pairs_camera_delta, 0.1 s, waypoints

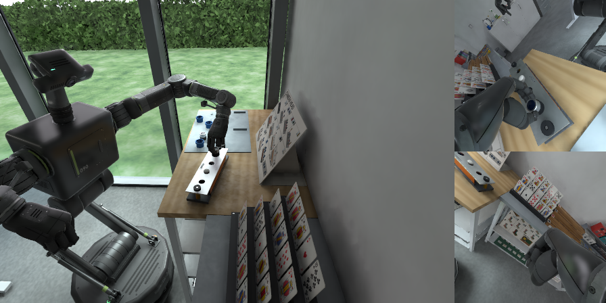R -387 222 567, 2 83 55, 100 -2 -1, 0, tips 21 44 80, 17 48 125, 6 43 74, -10 40 66, -22 39 59. L -53 -14 1052, 3 83 55, 38 -52 77, 24, tips 15 -28 124, 23 -67 125, 6 -67 125, -11 -43 56, -22 -42 51. Base. Camera 654, -3 -83 -55

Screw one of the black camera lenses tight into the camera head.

R: position x=+0 y=+0 z=+0 rotation rx=-0.1 ry=-0.3 rz=-0.7 thumb thumb_x=+1 thumb_y=+1 thumb_z=+1 index index_x=+0 index_y=+0 index_z=+0 middle middle_x=+0 middle_y=+0 middle_z=+0 ring ring_x=+0 ring_y=+0 ring_z=+0 little little_x=+0 little_y=+0 little_z=+0 | L: position x=-1 y=+0 z=-1 rotation rx=+1.4 ry=+41.3 rz=+27.2 grip=-15 thumb thumb_x=+2 thumb_y=-30 thumb_z=-12 index index_x=-2 index_y=+15 index_z=-5 middle middle_x=+0 middle_y=+14 middle_z=-6 ring ring_x=+1 ring_y=+0 ring_z=+0 little little_x=+1 little_y=+1 little_z=+1 | base forward=+0 left=+0 turn_left=+0.0
